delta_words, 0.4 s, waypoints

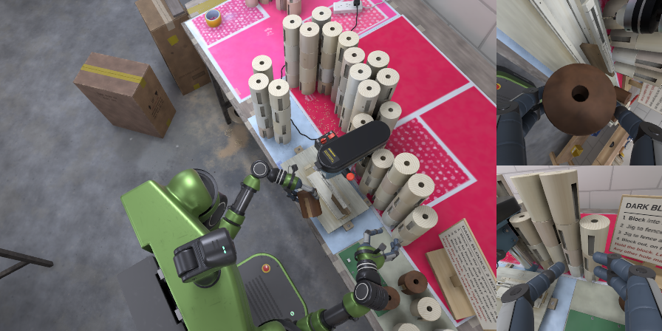R 309 1262 265, 64 45 62, 69 0 -72, 40, tips 0 -29 145, 12 28 146, -12 28 146. L 61 1427 475, 57 77 -30, 75 -63 -20, 74, tips 0 46 145, 12 -46 147, -12 -45 146. Base. Camera 2319, -12 91 40, 99 13 0

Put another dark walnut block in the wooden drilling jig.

R left 84 down 115 away 82 tipaway 3 ccw 24 tipright 1 open 1t500500500i500500500m500500500 L left 46 down 19 away 110 tipnear 22 ccw 16 tipleft 6 close 15t500467493i500526496m500527496 B500500500
